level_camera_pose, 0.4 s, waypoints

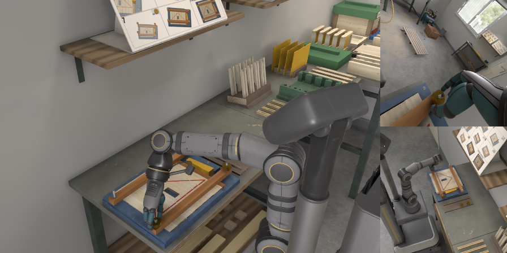R -99 743 708, 0 100 0, -38 0 -93, 22, tips 13 15 104, 13 63 105, 6 36 62. Base. Camera 807, 0 53 85, 100 1 0
R475686427500600500462500407022t500500500i500500500m500500500 B500500500

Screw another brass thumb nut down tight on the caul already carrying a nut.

R475687427500600500459500409015t500505500i500496500
